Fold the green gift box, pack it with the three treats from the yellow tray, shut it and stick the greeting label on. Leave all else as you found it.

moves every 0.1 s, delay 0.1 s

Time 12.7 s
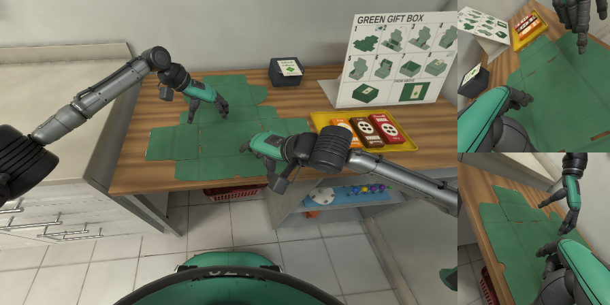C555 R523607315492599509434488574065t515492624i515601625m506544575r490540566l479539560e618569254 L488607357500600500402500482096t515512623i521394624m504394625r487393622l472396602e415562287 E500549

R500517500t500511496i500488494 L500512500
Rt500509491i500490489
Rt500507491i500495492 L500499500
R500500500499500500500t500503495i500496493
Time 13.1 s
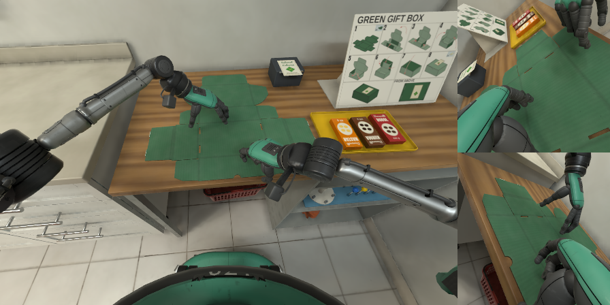C555 R522613315492599509434488574041t515508619i516583617m506544575r490540566l479539560e617571252 L488611357500600500402500482096t515512623i521394624m504394625r487393622l472396602e416564287 E500549

Rt500504493
Rt500506498i500495499m500500499r500500499l500500499
Rt500502496i500499498l500499500 L500501500
R500503499t500503500i500497499 L500505500
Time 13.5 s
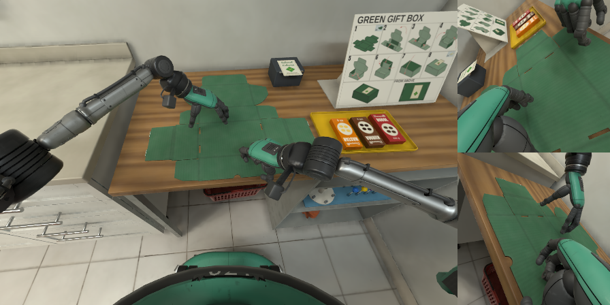C555 R522614315492599508434489575033t515514612i516579613m506544574r490540566l479539559e617571252 L488611357500600500402500482096t515512623i521394624m504394625r487393622l472396602e416564287 E500549

R500508499t500507499i501494498m500500497r500500497l500500498 L499509500
R499511500t499500500i500501500m500499500r500500501l500501500 L499512500
R499510500t500497497i499504499m500500501r500500501l500500501 L499513500
R500510500t500496498m500500502 L499513500
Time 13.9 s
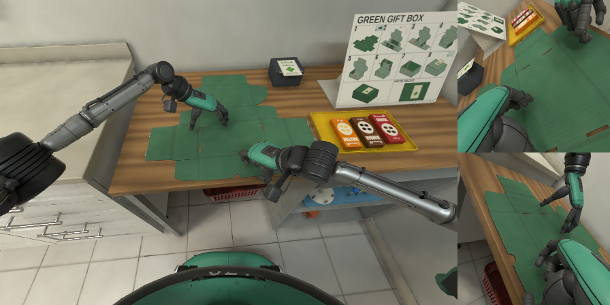C555 R522617315492599508434488574028t515517611i516577611m506543573r490540565l478539559e617572252 L487615357500600500402500482096t515512623i521394624m504394625r487393622l472396602e416565286 E500549

R500510500 L499511500
R500506500 L499507500
hold
hold
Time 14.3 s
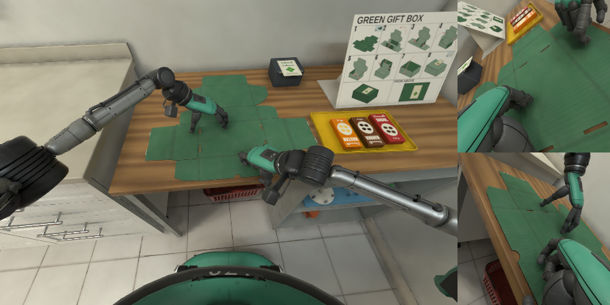C555 R522620315492599509434488574033t515514610i515581610m506544574r490540566l478539560e616573251 L487618358501600501402501482096t515512623i521394624m504393625r487393622l472396602e417567286 E500549

hold
hold
Rt500499500 Lm499500501
R500500501
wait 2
R500502501 L500511500
R500503501 L500518500
